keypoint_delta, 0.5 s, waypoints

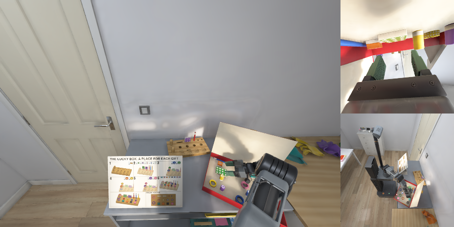R 397 742 465, -81 50 31, -36 0 -93, 63. Base. Camera 808, 0 53 85, 100 0 0

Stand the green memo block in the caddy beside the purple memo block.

R500537500500499501500500501 B500500500
